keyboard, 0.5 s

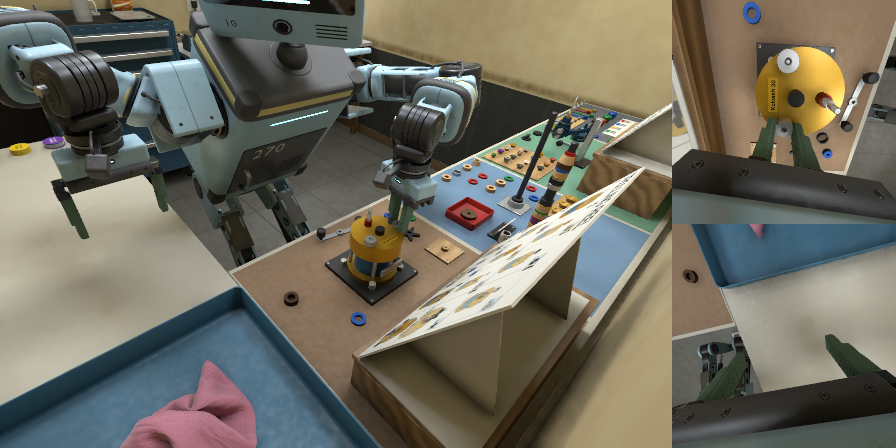R -319 367 474, 0 100 0, -75 0 -66, 110. L 157 448 603, -1 100 0, -52 -1 85, 23. Base. Camera 577, 4 61 79, 100 -6 0

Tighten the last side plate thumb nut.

L> e36 x10
